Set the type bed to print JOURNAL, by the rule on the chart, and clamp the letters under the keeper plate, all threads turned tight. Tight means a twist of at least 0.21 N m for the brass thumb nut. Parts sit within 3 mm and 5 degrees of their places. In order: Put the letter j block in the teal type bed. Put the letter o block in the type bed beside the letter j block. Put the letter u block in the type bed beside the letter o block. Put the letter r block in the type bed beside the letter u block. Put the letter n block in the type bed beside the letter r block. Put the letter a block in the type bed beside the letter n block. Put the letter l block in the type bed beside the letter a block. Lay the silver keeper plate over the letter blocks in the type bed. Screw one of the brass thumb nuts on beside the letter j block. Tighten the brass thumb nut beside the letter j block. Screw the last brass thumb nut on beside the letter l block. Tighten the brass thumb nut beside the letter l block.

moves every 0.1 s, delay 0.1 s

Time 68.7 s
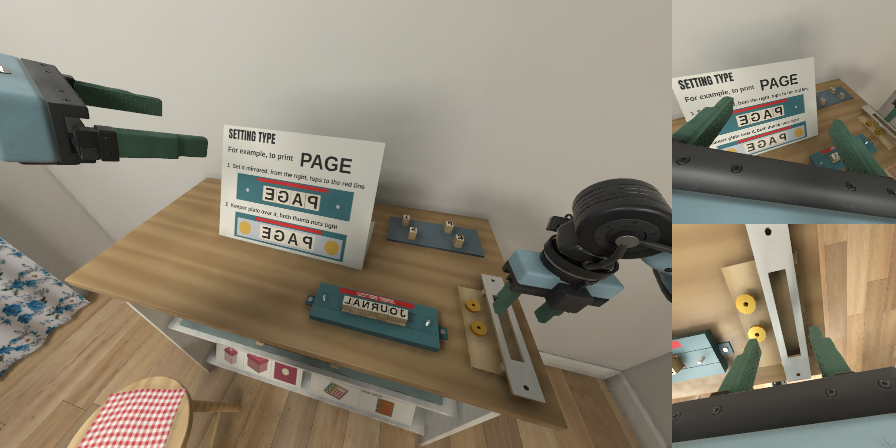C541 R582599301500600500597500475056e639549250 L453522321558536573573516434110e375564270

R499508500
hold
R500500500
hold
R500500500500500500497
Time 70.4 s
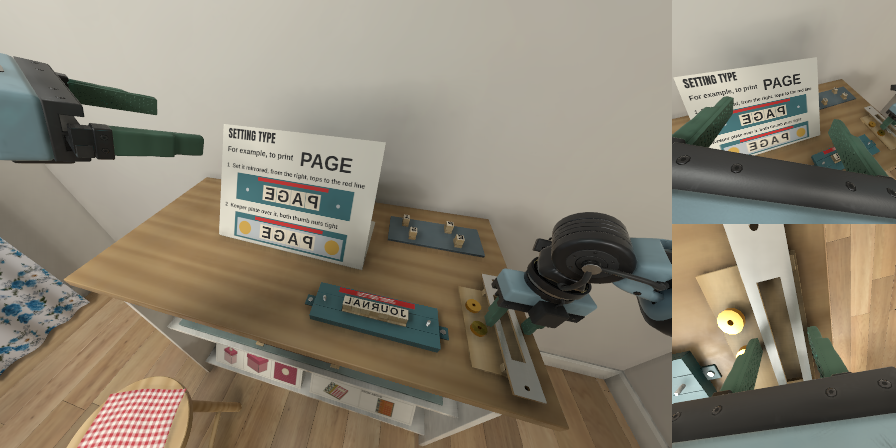C541 R583608302499600499597501475053e639551250 L453522321558536573573516434110e375563270

hold
hold
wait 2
R500495500
R499489500
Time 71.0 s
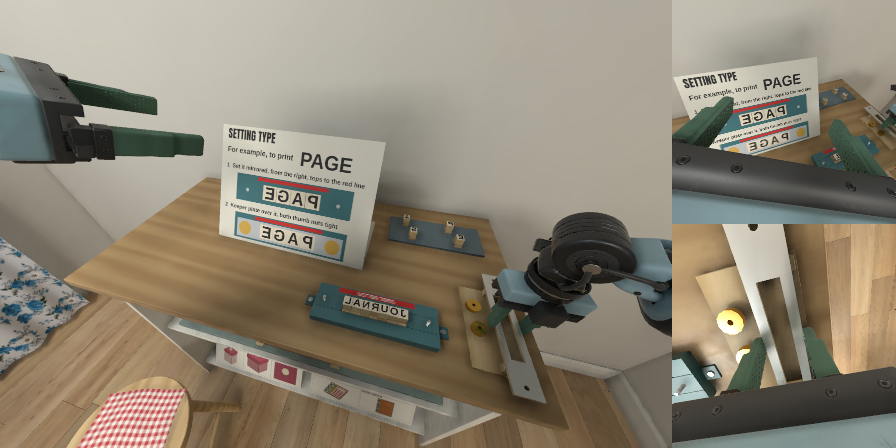C541 R583608302499600499597501475043e639551250 L453522321558537573573516434110e375563269

R496479500500497500500
R490472501500492500500
R479475503500485500500
R468484504500478500500
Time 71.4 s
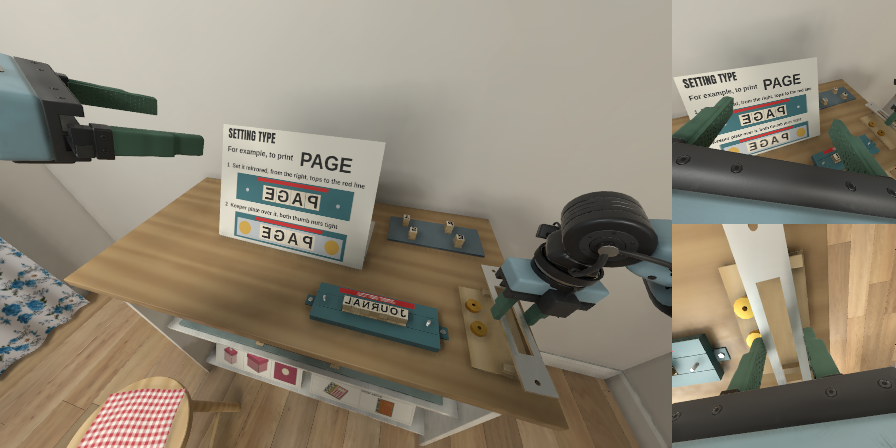C541 R578598302499600499599501487043e637549254 L452522321558536573573516434110e375563270

R464493504500475500500
R463497504500474500500
R463499504500474500500
R463499504500474500500e477499529
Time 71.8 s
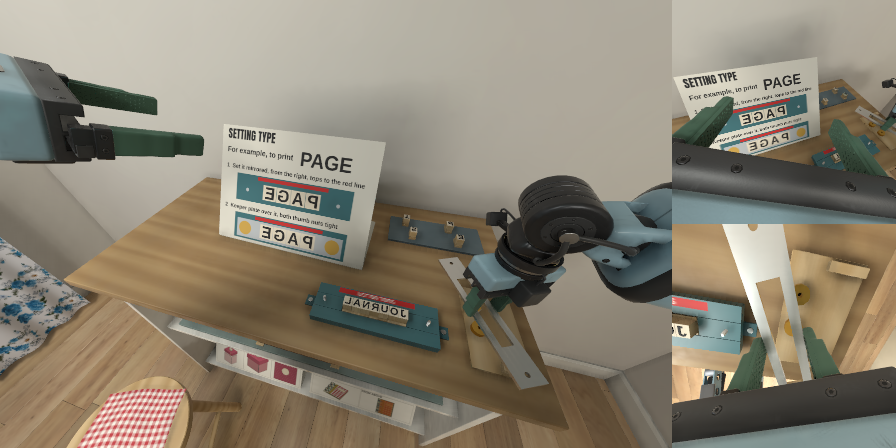C541 R562596304499600499597501525043e628549267 L453522321558537573574516434110e375563270

R464500504500474500500e476498527
R464500504500474500500
R463500504500474500500
R463500504500475500500
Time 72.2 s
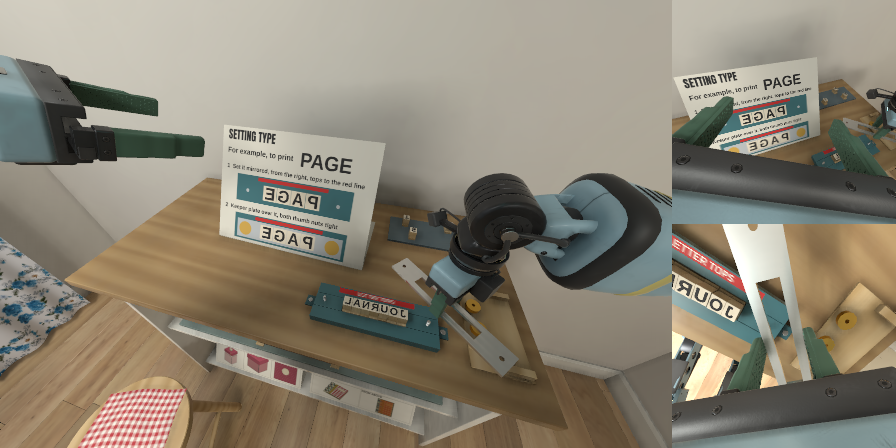C541 R546596306500600499579501561043e617550279 L452522322558537573574516434110e375564269

R463499504500475500500
R464500504500474500500
R464501504500474500500
R465503504500475500500
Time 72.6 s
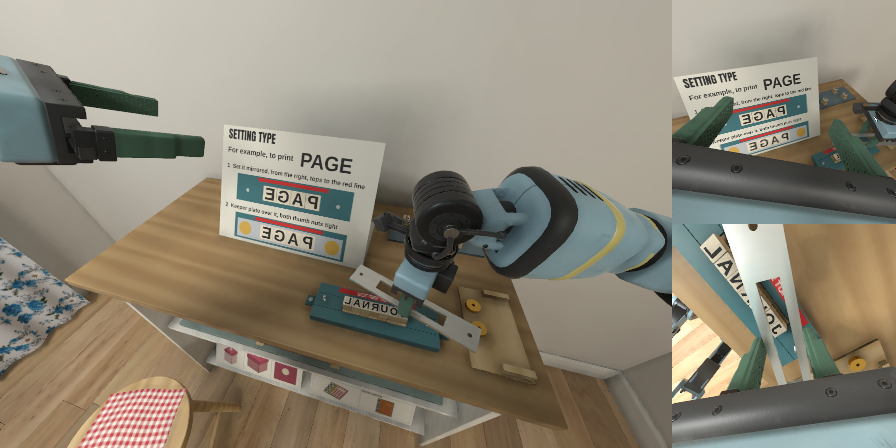C541 R530597307500600499550501586043e603550288 L453522322558537573574516434110e375563269

R469506504500478500500e472500514
R475510503500483500500e478501510
R485511501501490500500
R493510500501495501500
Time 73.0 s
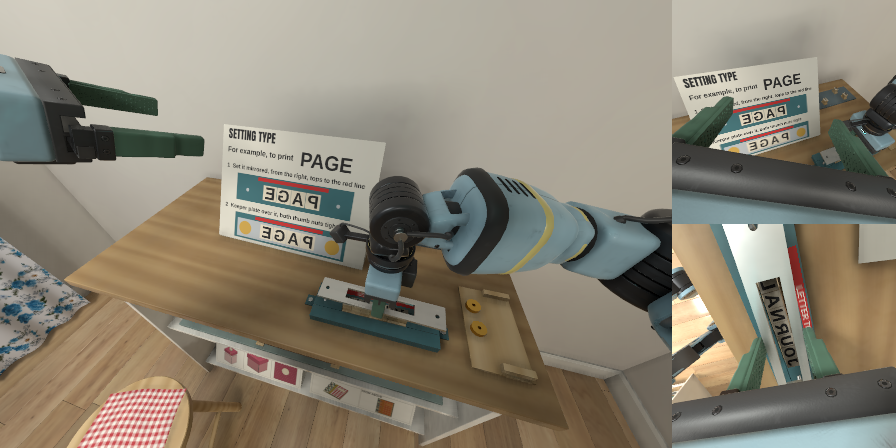C541 R519600308500600500527500596043e594551293 L453522321558537573574516434110e375563269

R498507500
hold
hold
hold
hold
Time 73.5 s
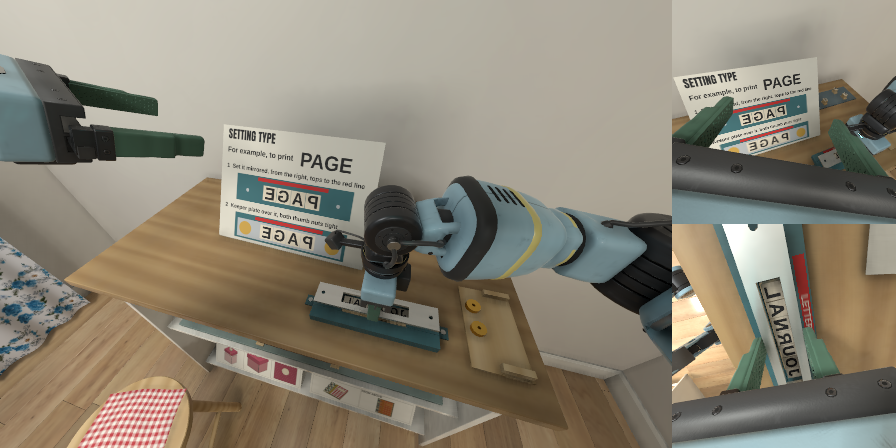C541 R518602308499600500525500597043e593552293 L453522321558536573573516434110e375563269

R501501500
R501503500
R501504500
R500505500
R500505500
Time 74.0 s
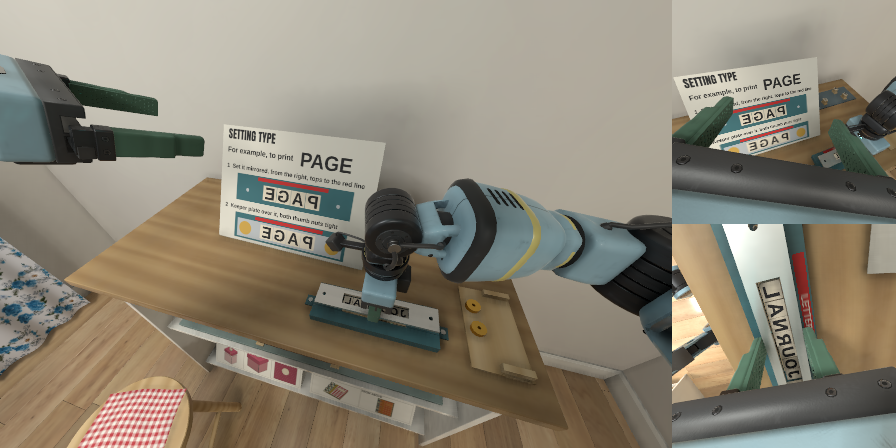C541 R519604309500600500525500597043e594553293 L452522321558537573573516434110e375563269

R500505500
R500507500499500500500
R500499500500500500500
hold
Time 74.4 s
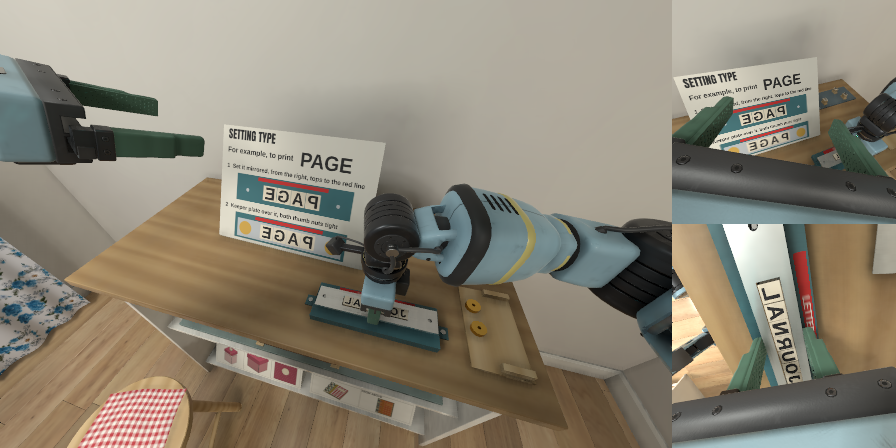C541 R519605308500600500525500597043e594553293 L452522321558537573573516434110e375563269

hold
hold
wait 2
R500499500499500500500
R500498500
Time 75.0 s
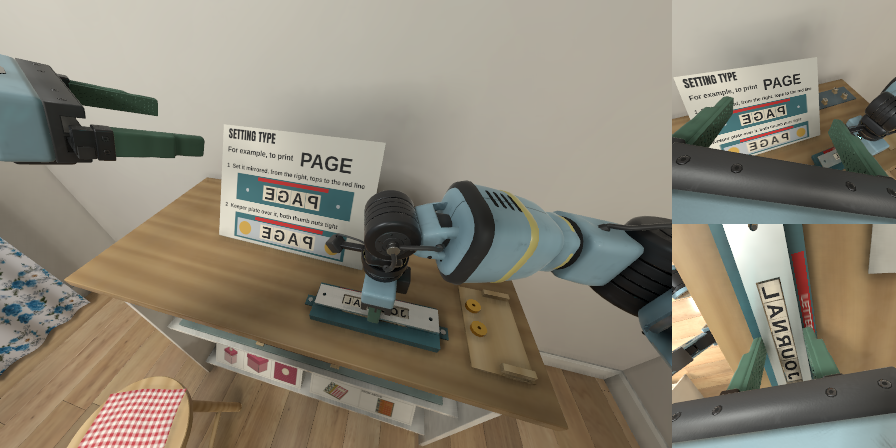C541 R519604309500600500525500597043e594553293 L452522321558537573573516434110e375563269

R499497500
R500497500
R500498500
hold
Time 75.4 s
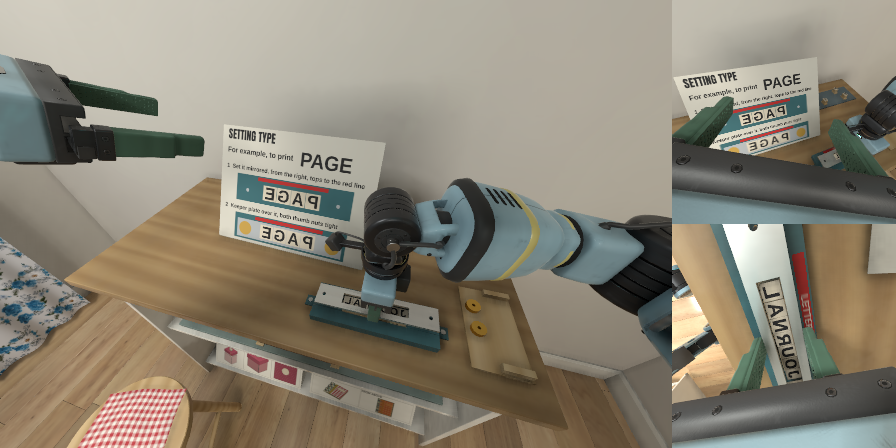C541 R519603309500600500525500597043e593553293 L452522321558536573573516434110e375563269

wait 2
R501500500
R502501499
R502503499
R502504499
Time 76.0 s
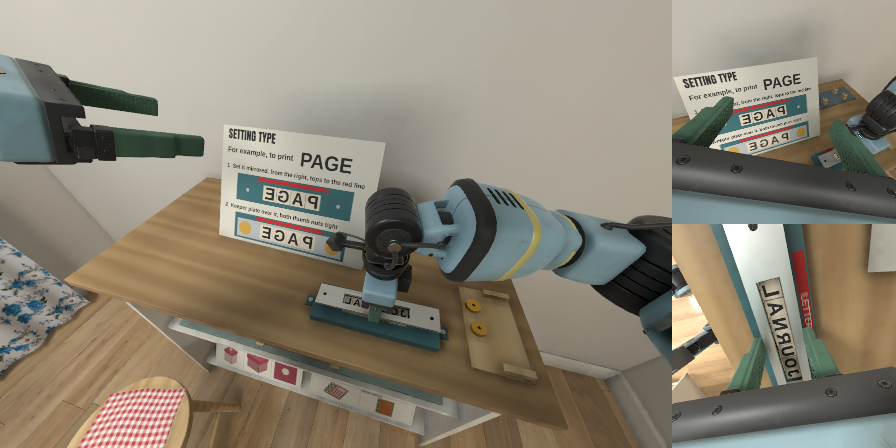C541 R519604308500600500525500597043e594553293 L452522321558536573573516434110e375563269

R501505500
R500505500
R500506500
R501507499
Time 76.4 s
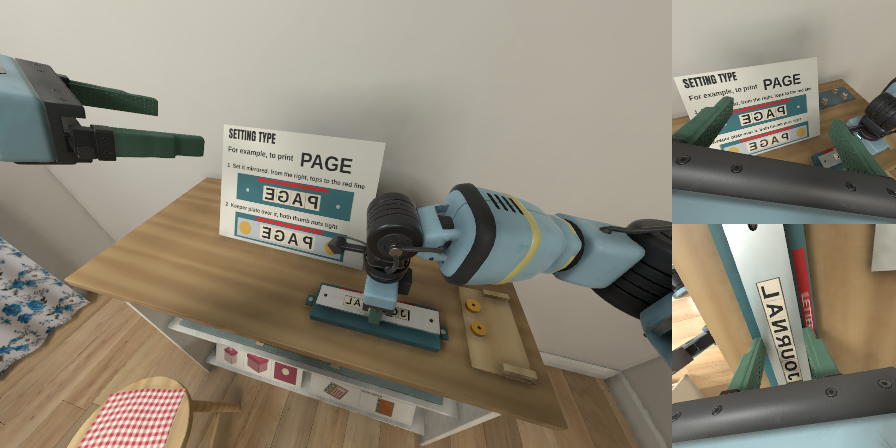C541 R520605309500600500525500597043e594554292 L452522322558536573573516434110e375563270

R500500500500500500500
hold
hold
hold
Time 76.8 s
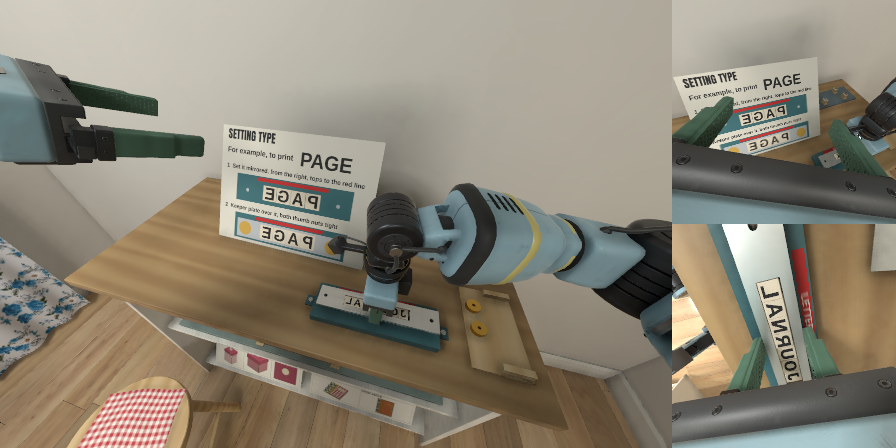C541 R520605308499600500525500597043e594554292 L452522321558537573573516434110e375563269

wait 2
R500499500
R500498500
R500497500
R500497500
hold
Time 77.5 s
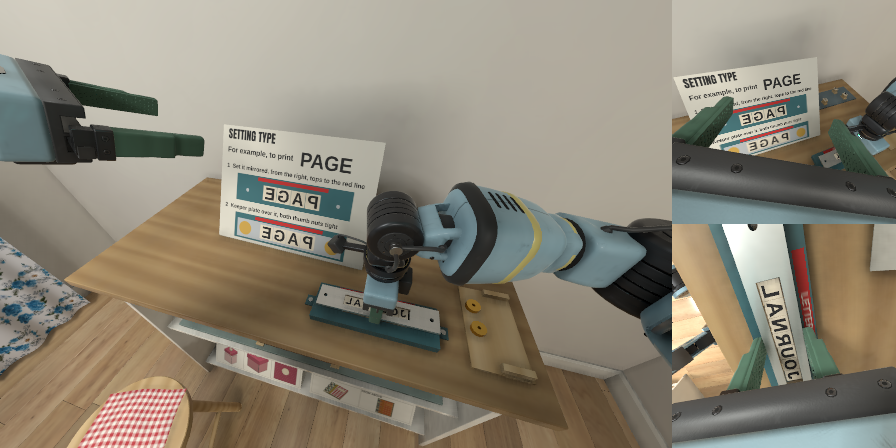C541 R520604308500600500525500597043e594553292 L452522321558536573573516434110e375563269

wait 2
R501500499500500499500
hold
R502501499500500499500
R503503500
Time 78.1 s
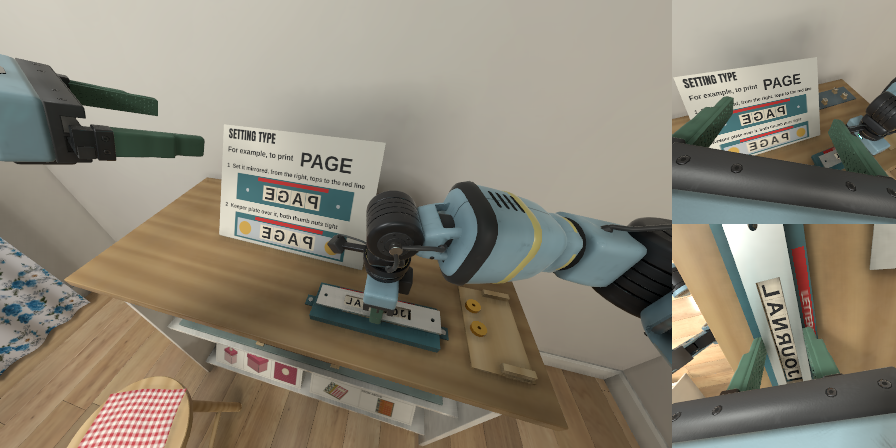C541 R520604308500600500525500597043e594553292 L452522321558536573573516434110e375563269

R503505500
R502506499
R502507499
R501500500
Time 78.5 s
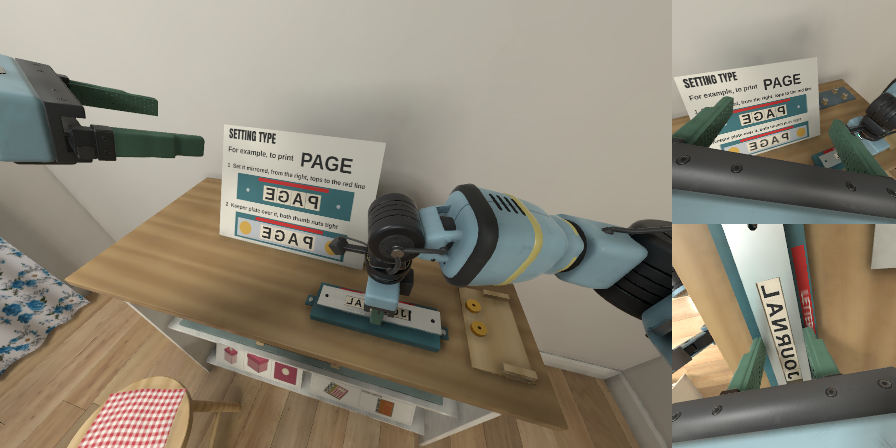C541 R520605308500600501525499597043e595554292 L453522322558536573573516434110e375563270

hold
R501500500
hold
hold
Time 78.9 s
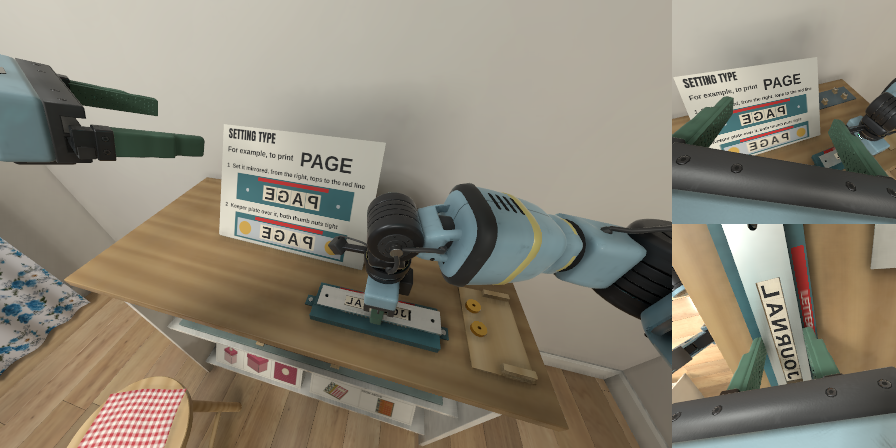C541 R520605308500600500525500597043e595554292 L452522321558537573573516434110e375563269

hold
R502499499
R502498499
R502498500
R502498500
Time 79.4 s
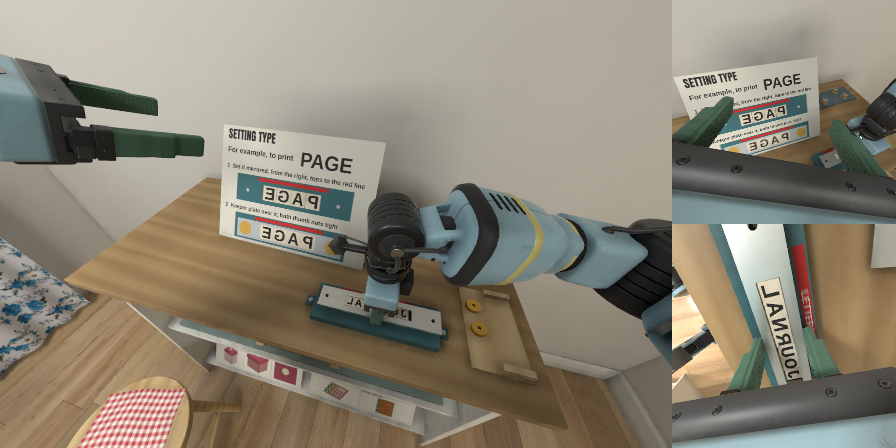C541 R520605308500600500525500597043e595553292 L452522321558536573573516434110e375563269

hold
hold
hold
R501500500499500498500
hold
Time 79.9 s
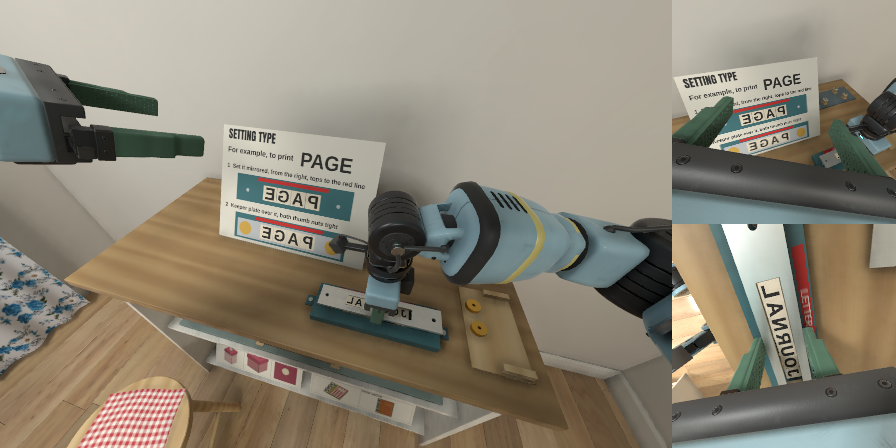C541 R520604308500600500525500597043e594553292 L453522321558536573573516434110e375563269

R502502499
R502504499
R502506500
R502506500
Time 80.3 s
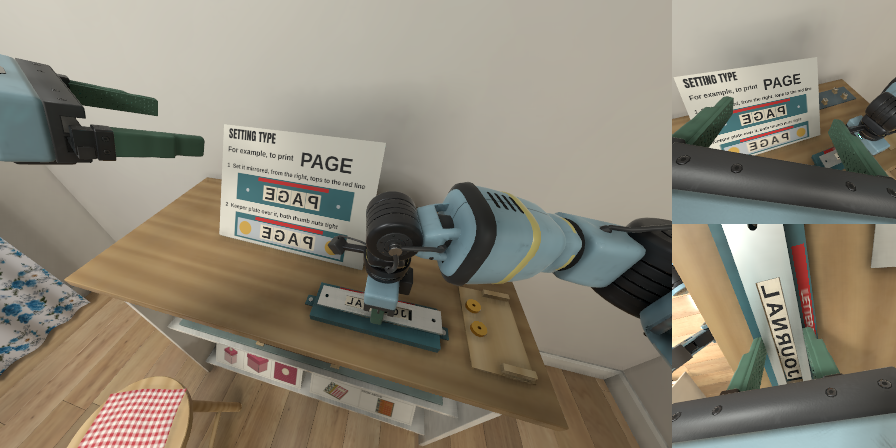C541 R520605308501600500525500597043e594554292 L453522321558536573573516434110e375563269

R500500500500500500500
R501500500500500499500
hold
hold
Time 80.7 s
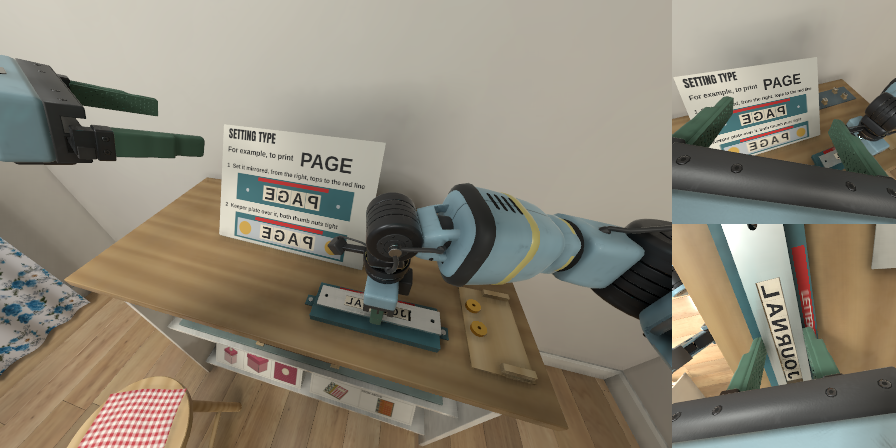C541 R520605308501600500525500597043e594554292 L452522321558537573573516434110e375563269

hold
hold
R502499499499500499500
R502498499
R502497500
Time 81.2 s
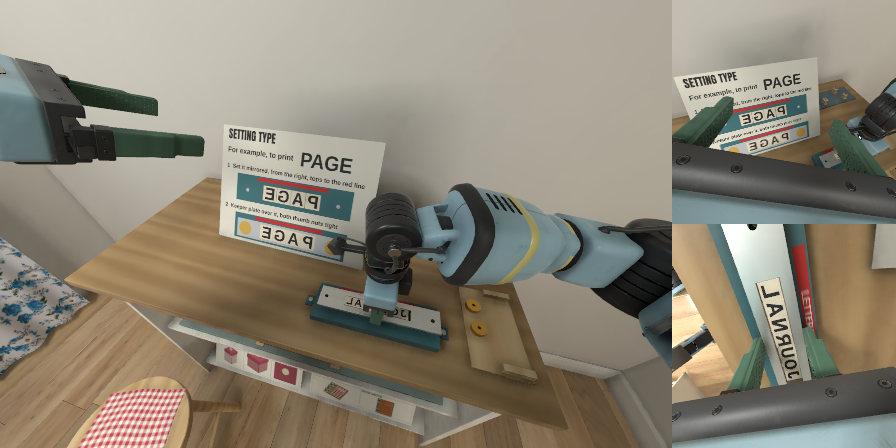C541 R520605308501600500525500597043e594554292 L452522321558536573573516434110e375563269

R502498500500500499500
hold
hold
hold
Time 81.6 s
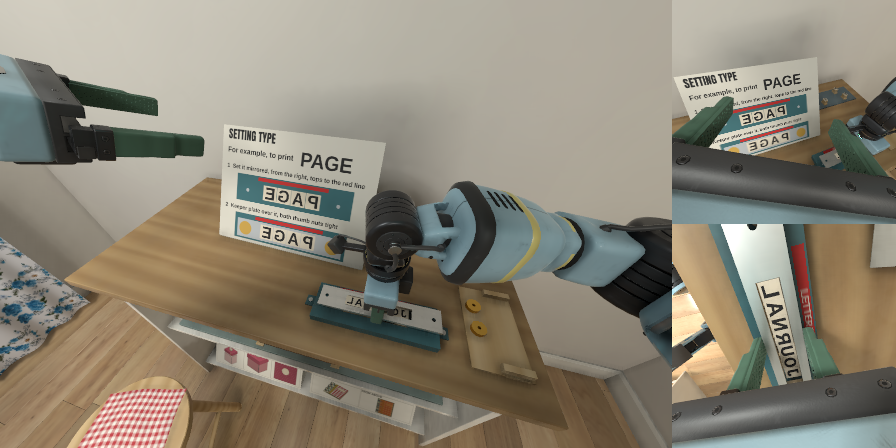C541 R520604308502600500525500597043e594553292 L453522321558536573573516434110e375563269

hold
R501502499
R501504499
R501505500
R502506500
R502508499499500498500
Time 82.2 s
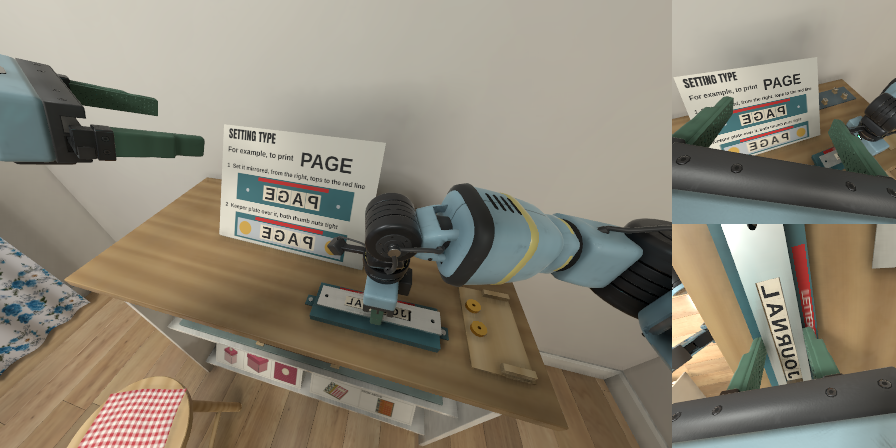C541 R520605308502600500525500597043e594554292 L453522321558536573573516434110e375563269

R501500500500500500500
R501500500500500500500
hold
hold
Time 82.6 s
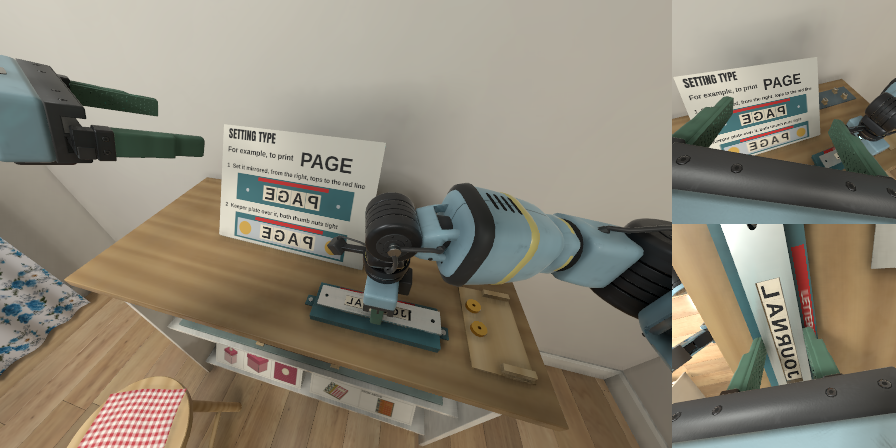C541 R520605308502600500525500597043e594554292 L453522321558537573573516434110e375563269

hold
hold
R502499499499501499500
R502498499
R502497500
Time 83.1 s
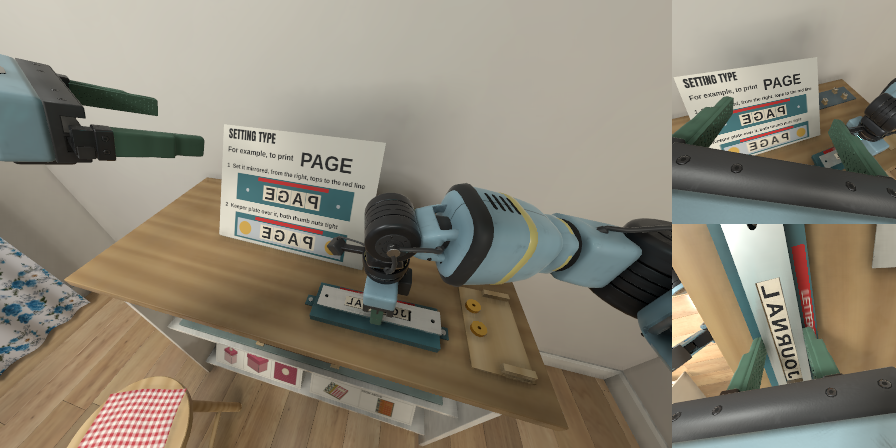C541 R520605308502600500526500597043e594554293 L452522321558536573573516434110e375563269

R501497500500500499500
hold
hold
hold
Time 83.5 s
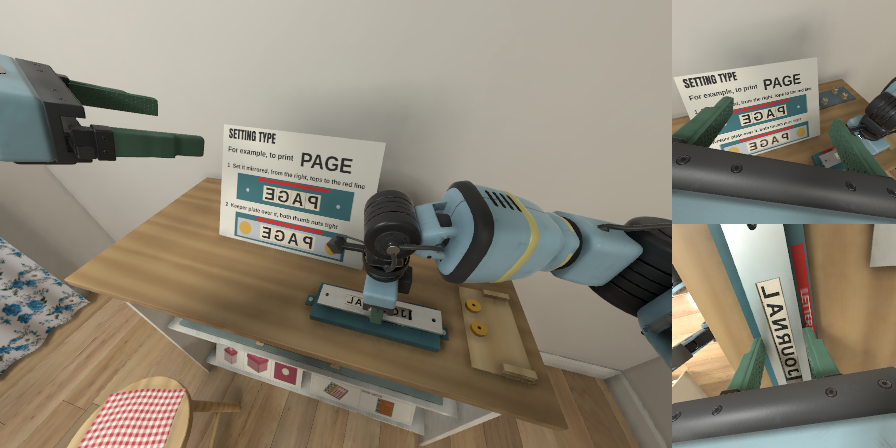C541 R520604308503600500526500597043e594553293 L453522321558536573573516434110e375563269

hold
R501501500
hold
R501502500
R500501500500500499500
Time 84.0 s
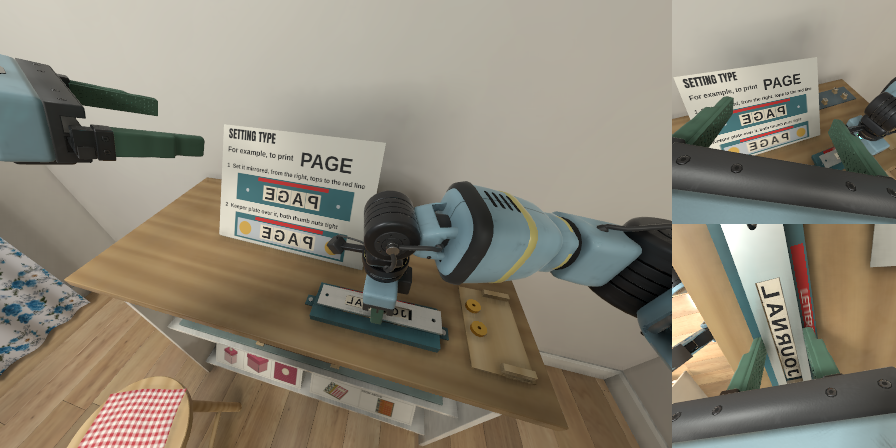C541 R520604308503600500526500597043e594553293 L453522321558536573573516434110e375563269

R499501500
R499500501
R498500501
hold
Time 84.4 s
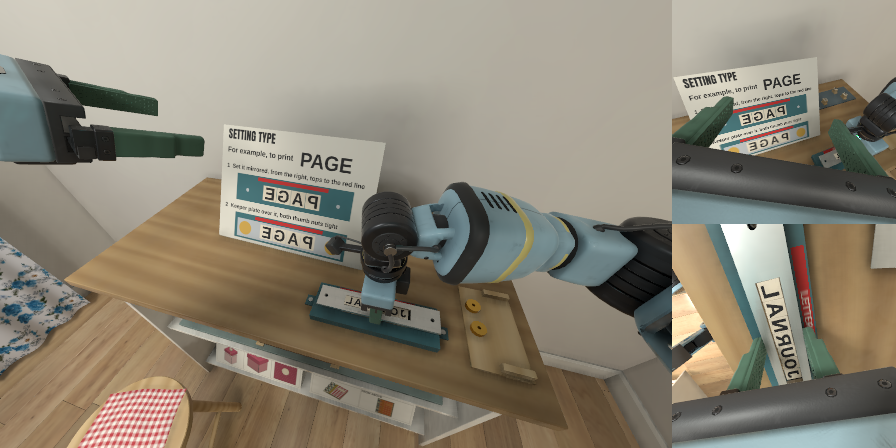C541 R520605308503600500526500597043e592553293 L452522321558536573573516434110e375563269

hold
hold
R499500500
hold
R499501500
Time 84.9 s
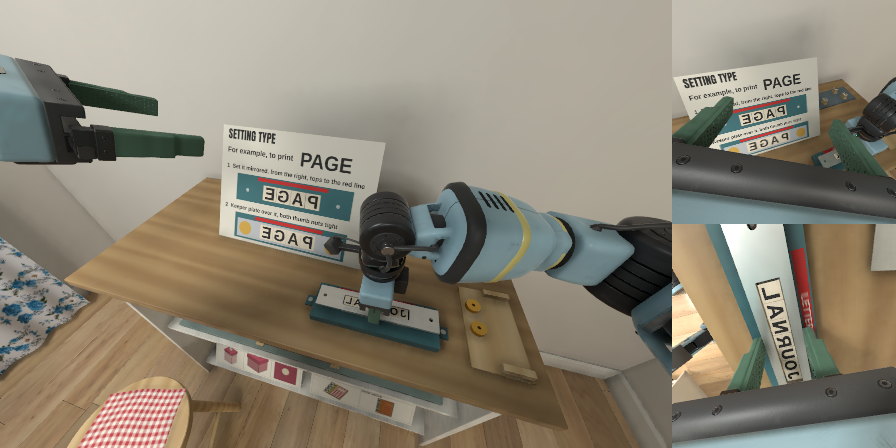C541 R519605308504600500526500597043e592553293 L452522321558537573573516434110e375563269

R499503501
R499504501
R499505500
R500505499
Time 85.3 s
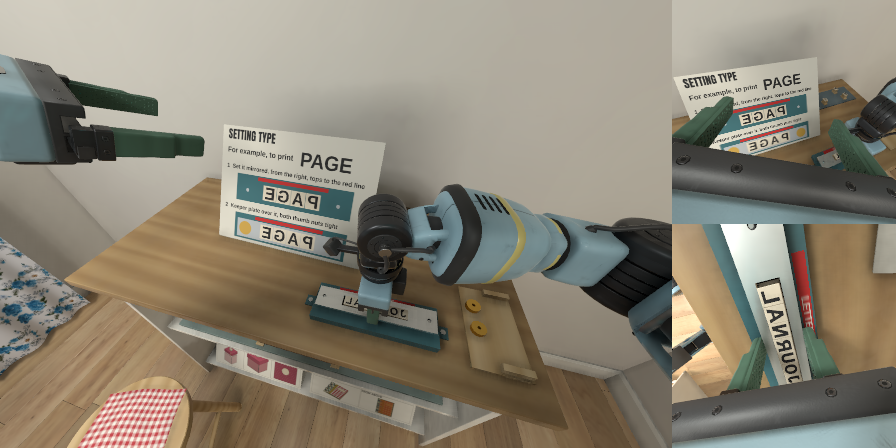C541 R519607309504600499526500597043e592554293 L452522321558537573573516434110e375563269

R500505500
R500505500
hold
R500502500
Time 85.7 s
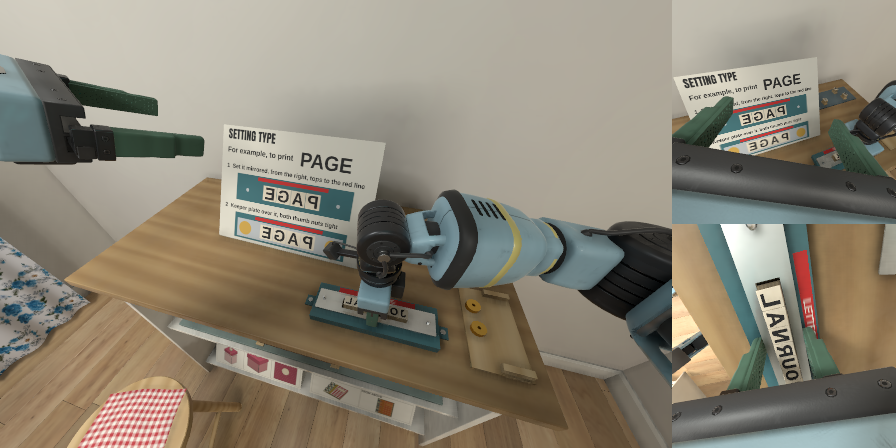C541 R519609309503600500526500597043e592555293 L452522321558536573573516434110e375563269

hold
hold
R500501500499500499510
R500501500499500499509
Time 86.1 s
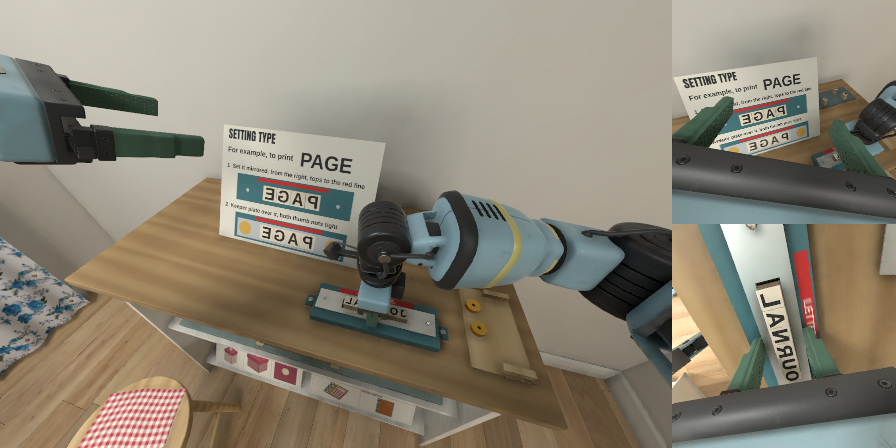C541 R519609309503600499526500597053e592556293 L452522321558536573573516434110e375563269

hold
hold
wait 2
R500495500
R501488500501499500500
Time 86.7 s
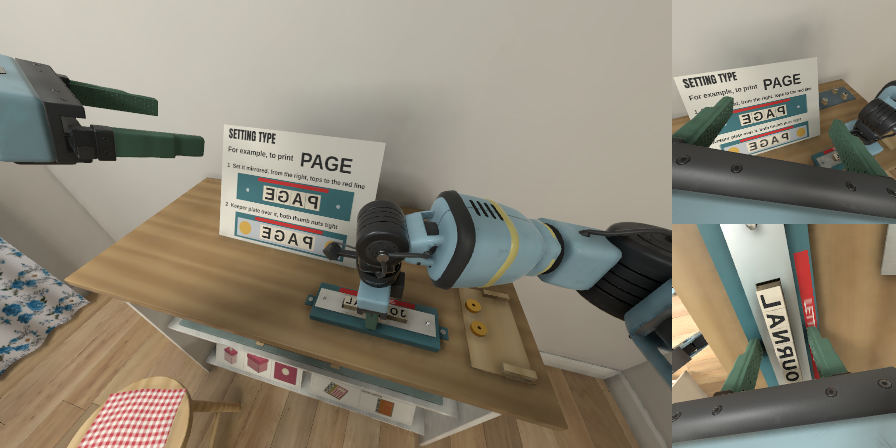C541 R519609309504600499526500597052e591556293 L452522321558536573573516434110e375563269

R507479499500494500500
R515474498499488500496
R529479495499478500500
R542488493498469501496
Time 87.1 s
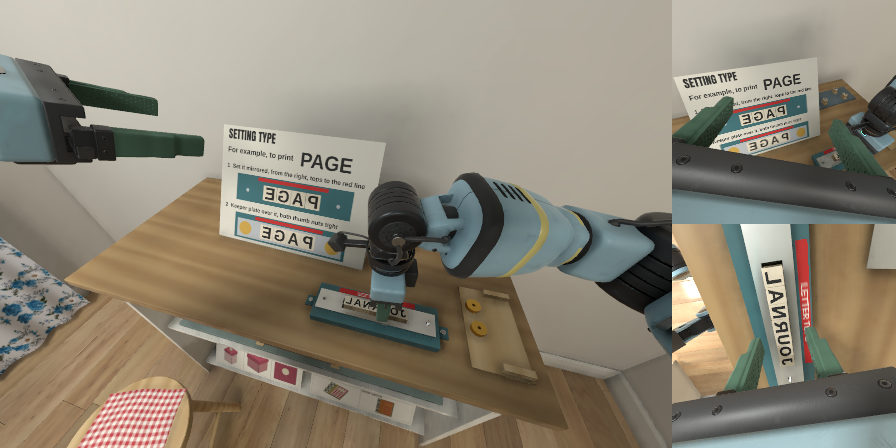C541 R523599308504600499513500599048e594551293 L452522321558536573573516434110e375563269

R549495492497464501500
R549498492497463500496
R549499492498462500500
R549499492498462500496
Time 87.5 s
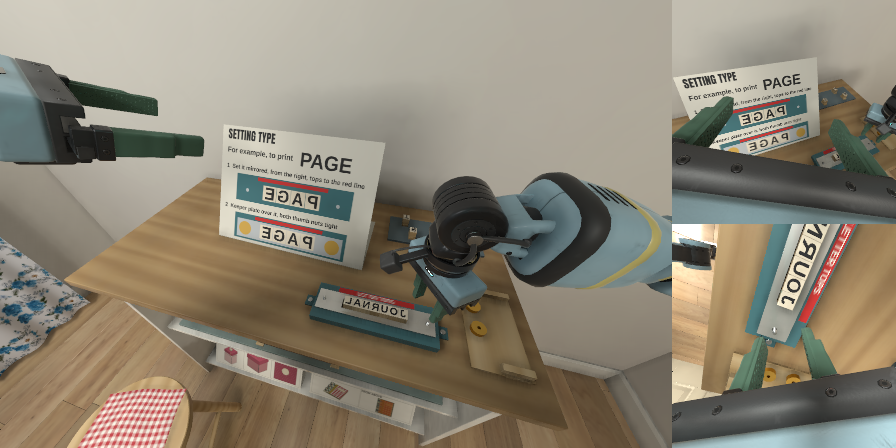C541 R544597305502600499460502592040e612550283 L452522321558536573573516434110e375563269

R549501492498463500500
R546504492497464501500
R537511494498471501500e526499467
R527517495499479500500
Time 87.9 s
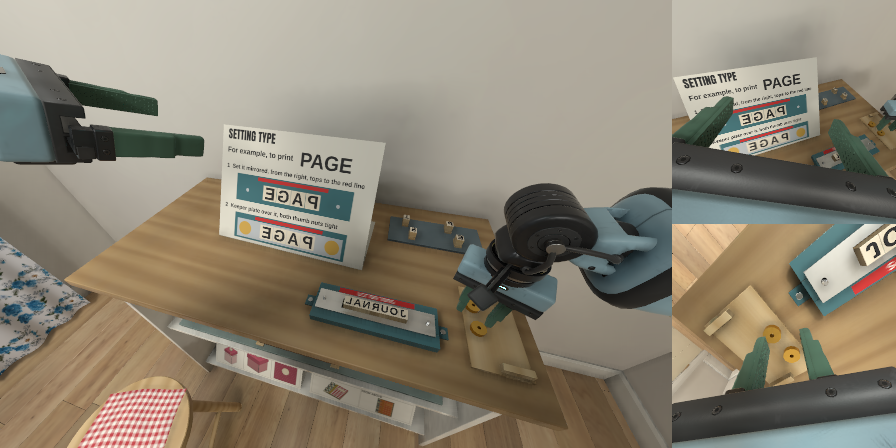C541 R565598302501600499419501559036e629550267 L452522321558536573573516434110e375563269

R514517497499488500500
R504514499
R500508501
hold
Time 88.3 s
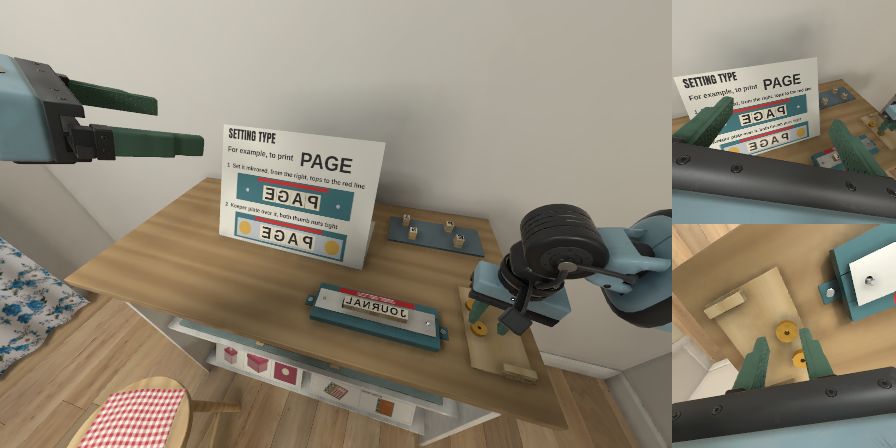C541 R570605300501600499411501546036e634551260 L452522321558536573573516434110e375563269

R500500500
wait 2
R500502500501499500500
R499506501501497500500
R499510501500496500500
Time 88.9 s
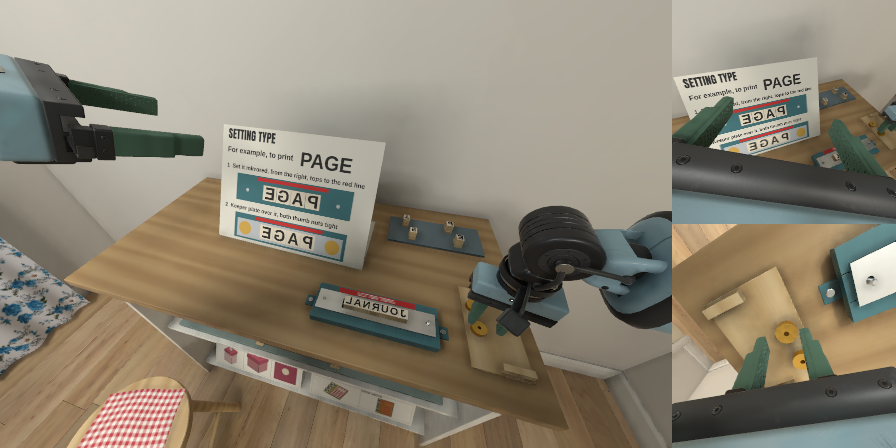C541 R570606301501600500411501545036e634552260 L453522321558536573573516434110e375563269

R499513501500497500500
R500512500
R500508499
hold
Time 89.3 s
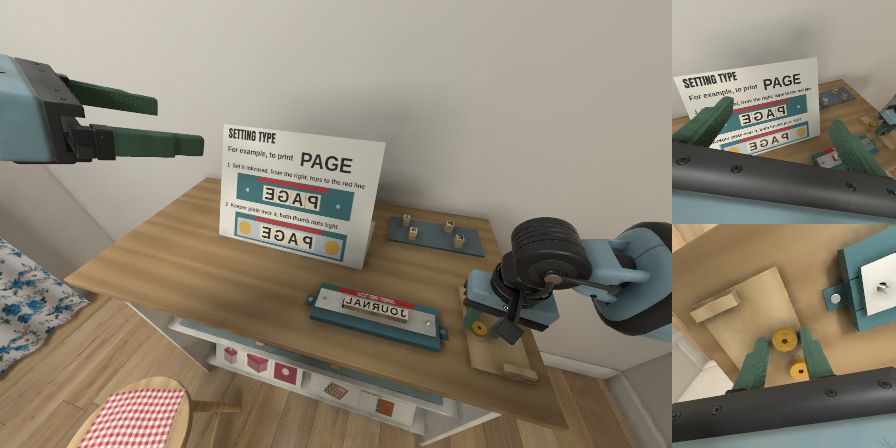C541 R570611301501600500409501542036e633554260 L452522321558537573573516434110e375563269

R500501500
R500500500500500501487
hold
R500500500500500500500
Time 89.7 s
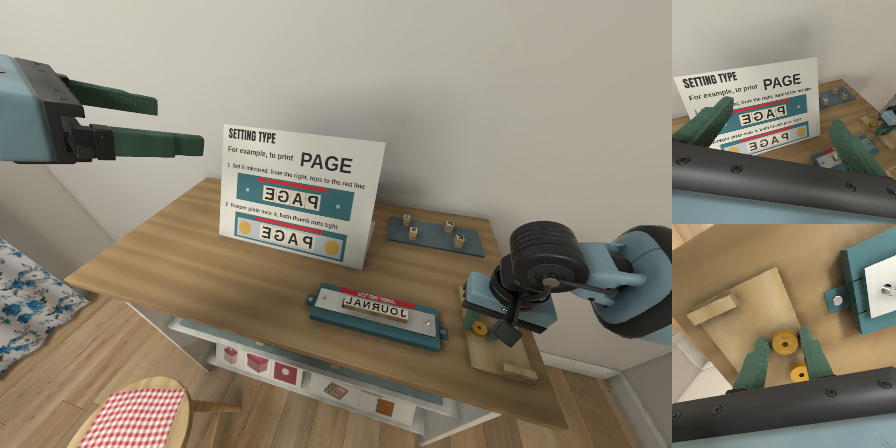C541 R570611301500600500409500542027e634554259 L453522321558536573573516434110e375563269

hold
hold
R500500500500500500496
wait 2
R500494500
R499487500500499500500
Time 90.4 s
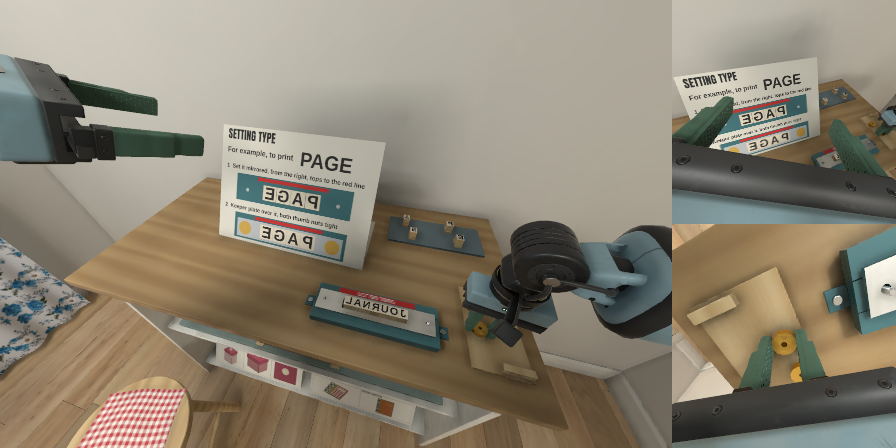C541 R570610301501600500409501542027e634553260 L452522321558537573573516434110e375563269

R497476501500495500500
R493469501500489500500
R486474501499478499500
R481483501499467499500e488492518
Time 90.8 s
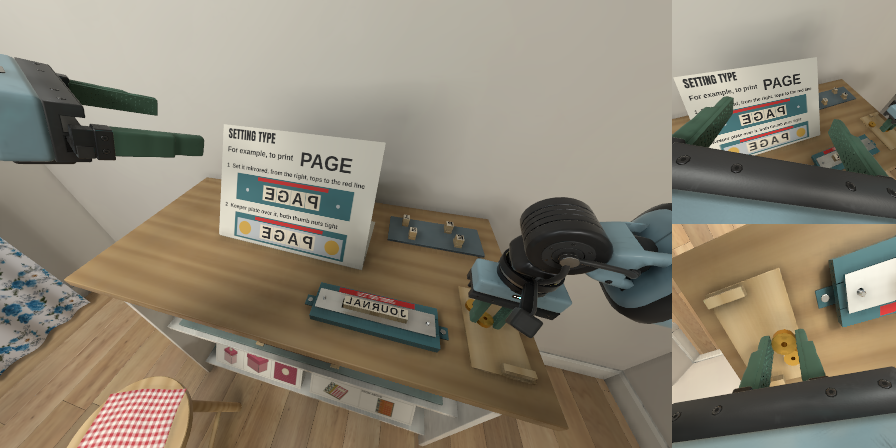C541 R566599301501600500403501525027e632550263 L453522321558536573573516434110e375563270

R478491501499462500500e487494518
R478496501498461500500
R478499501498461500500
R477500501499461500500
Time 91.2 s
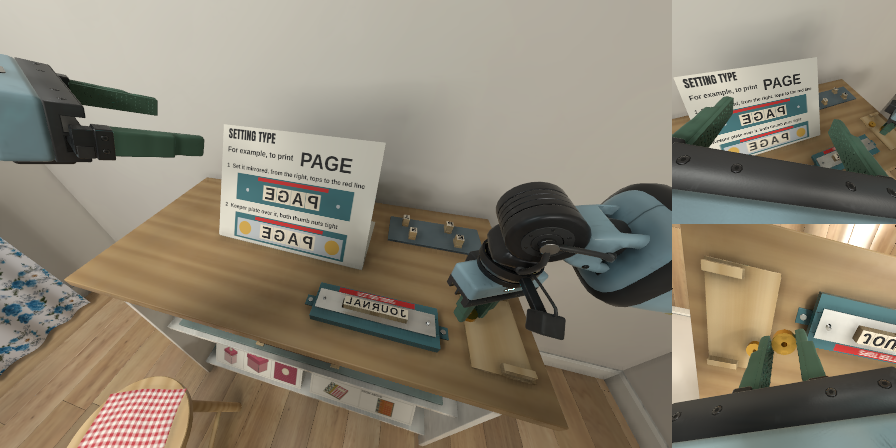C541 R558597301501600499403501474027e627549269 L453522321558537573573516434110e375563270

R477502501499461500500
R479504501499463500500
R482506501499467500500e486500513
R485507500499473500500
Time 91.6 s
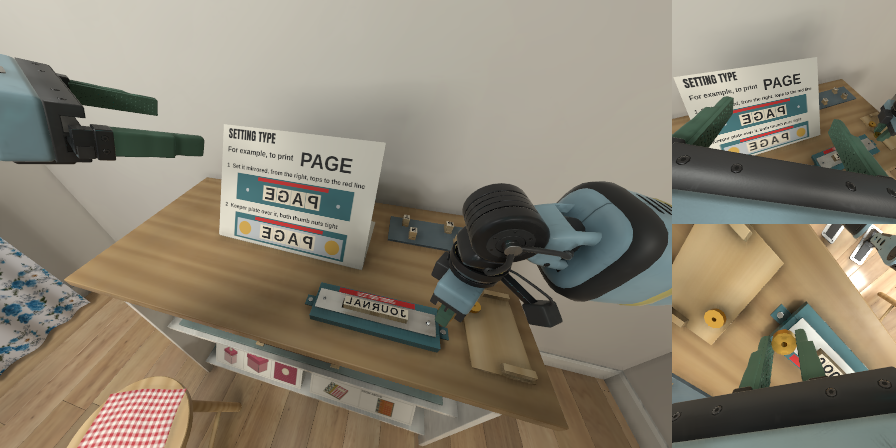C541 R548599302501600499436500423027e619550277 L453522321558537573573516434110e375563269

R489509500500482500500
R494510500500490500500
R498506500
R500502500500499500500
